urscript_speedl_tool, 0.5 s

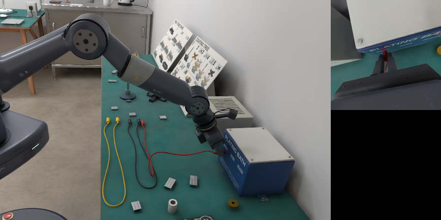R 227 535 712, 48 87 12, 22 1 -97, 13. Base. Camera 604, 4 48 87, 100 -9 0

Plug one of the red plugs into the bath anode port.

speedl(in_tool([-0.002, 0.000, -0.001, 0.00, 0.00, 0.00]), a=5)
rq_move(177)
set_base([0.000, 0.000, 0.000])
